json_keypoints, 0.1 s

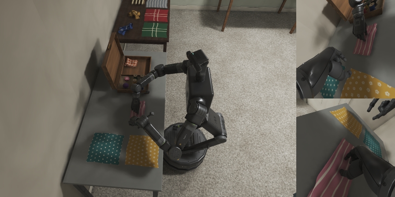R 478 11 820, 0 -1 -100, -1 100 -1, 22, tips 15 21 124, 15 72 125, 6 43 74, -10 40 66, -22 39 59. L 459 237 953, 0 0 -100, -71 71 0, 23, tips 15 -20 124, 15 -73 125, 6 -44 74, -9 -40 66, -21 -39 60. Base. Camera 286 1060 2336, 6 -62 -78, -100 -7 -2
{"right": {"points": [477.7, 11.7, 940.1, 478.0, -10.5, 820.3, 477.4, 31.9, 819.9], "thumb": [14.6, 20.6, 124.2], "index": [15.3, 72.4, 125.4], "middle": [6.2, 43.5, 73.9], "ring": [-10.2, 40.4, 66.1], "little": [-21.6, 39.4, 59.3]}, "left": {"points": [459.6, 237.1, 1072.8, 444.1, 252.3, 952.8, 474.6, 222.0, 952.7], "thumb": [14.9, -20.4, 124.4], "index": [15.1, -72.8, 125.3], "middle": [5.8, -43.8, 74.0], "ring": [-9.5, -39.9, 66.3], "little": [-21.3, -39.3, 59.7]}, "base": [0.0, 0.0, 0.000]}

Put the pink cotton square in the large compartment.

{"right": {"points": [478.6, 11.5, 937.0, 478.8, -10.7, 817.2, 478.2, 31.8, 816.8], "thumb": [14.8, 20.5, 124.3], "index": [14.8, 72.5, 125.3], "middle": [6.1, 43.0, 74.3], "ring": [-10.2, 39.7, 66.5], "little": [-21.4, 39.4, 59.5]}, "left": {"points": [459.8, 237.3, 1072.8, 444.2, 252.3, 952.8, 474.6, 222.0, 952.7], "thumb": [15.0, -20.3, 124.4], "index": [15.5, -72.8, 125.2], "middle": [5.7, -43.8, 74.0], "ring": [-9.5, -40.0, 66.0], "little": [-21.1, -39.3, 59.8]}, "base": [0.0, -0.1, 0.000]}
